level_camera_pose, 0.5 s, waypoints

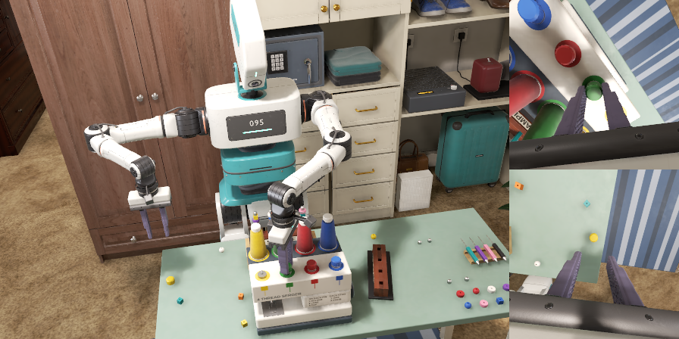R -414 1039 1283, 0 100 0, -99 0 -10, 45. L 3 1042 1092, 0 100 -1, -38 -1 -93, 28. Base. Camera 1270, -5 54 84, 100 9 0
R396760571500600500401500490045 L501760523500600499462499407028 B500500500

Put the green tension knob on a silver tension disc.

R396760571500600499401500489045 L501761523499600500401499490019
